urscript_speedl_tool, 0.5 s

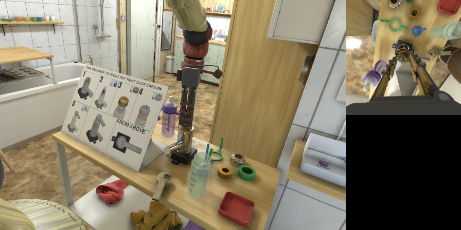R 76 335 692, 0 100 1, -24 1 -97, 40. Camera 503, 3 43 90, 100 -8 0

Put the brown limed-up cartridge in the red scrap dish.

speedl(in_tool([0.001, -0.002, 0.000, 0.00, 0.00, 0.00]), a=5)
rq_move(231)
